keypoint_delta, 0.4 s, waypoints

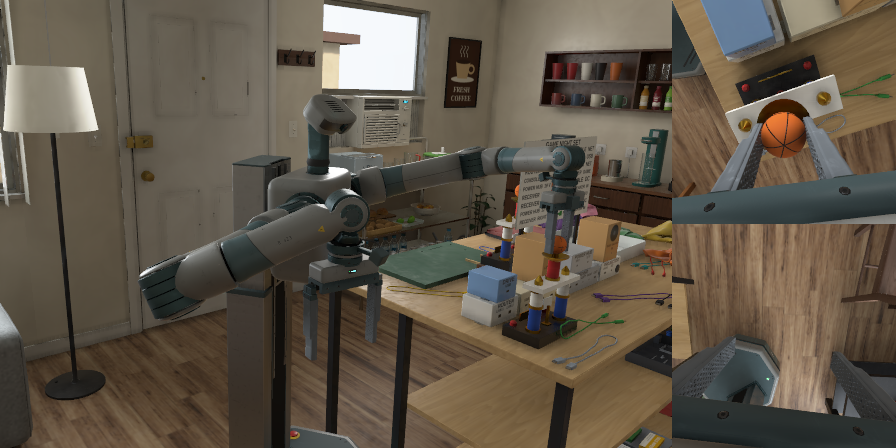R 26 479 981, 0 100 0, -82 0 -57, 128. L 649 440 1550, 0 100 0, 87 0 49, 52. Base. Camera 712, 1 24 97, 100 -3 0

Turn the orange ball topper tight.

R500500501500500499500499499 L501500501493500430504499571 B500500500
